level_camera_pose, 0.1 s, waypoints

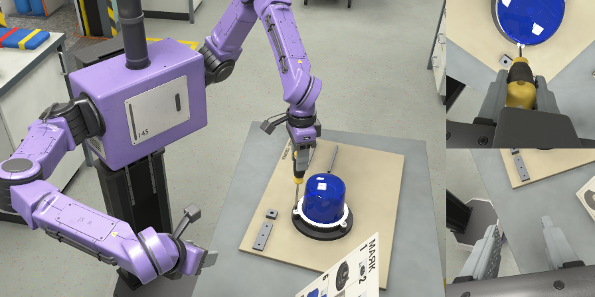R -71 782 661, 36 71 61, 86 0 -50, 50. L 171 784 954, 4 100 1, 15 0 -99, 32. Base. Camera 1864, -2 61 79, 100 3 0
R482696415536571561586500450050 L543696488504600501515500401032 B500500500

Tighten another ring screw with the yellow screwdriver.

R483696415535571561586500450050 L543697489503600497422500438000
